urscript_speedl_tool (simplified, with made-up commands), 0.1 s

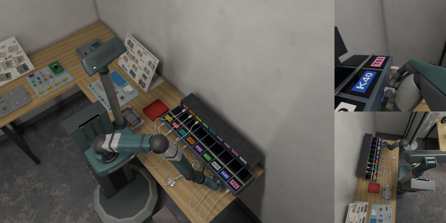R 275 1671 619, 57 70 43, 56 5 -83, 2, tips 16 34 107, 18 57 108, 6 45 63. Base. Camera 1703, -2 82 57, 100 3 0

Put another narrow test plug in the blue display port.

speedl(in_tool([-0.001, 0.004, 0.000, -0.13, -0.06, -0.38]), a=5)
rq_move(255)
set_thumb([0.000, 0.000, 0.000])
set_index([0.000, 0.000, 0.000])
set_middle([0.000, 0.000, 0.000])
set_base([0.000, 0.000, 0.00])
